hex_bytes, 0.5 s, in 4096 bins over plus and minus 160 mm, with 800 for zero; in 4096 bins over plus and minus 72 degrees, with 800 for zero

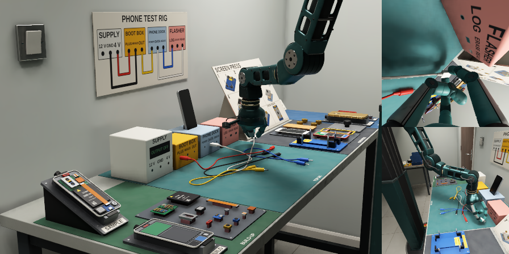R 215 418 1729, 15 74 65, 17 -67 72, 25, tips 0 29 106, 13 8 156, -15 9 157. Base. Camera 454, 0 22 98, 100 1 0

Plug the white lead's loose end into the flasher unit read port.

7EF8107DF81C85C794EFC800800800800800800800800800800800800
